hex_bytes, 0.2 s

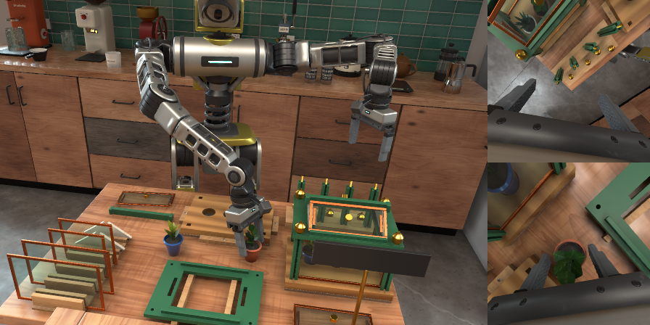R 52 688 859, 19 97 -16, -62 0 -79, 66. L 361 455 1003, 0 100 0, -44 0 90, 110. Base. Camera 735, 2 46 89, 100 -5 0

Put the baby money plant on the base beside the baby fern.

8008008008008008006C3800800800800800800000800800800
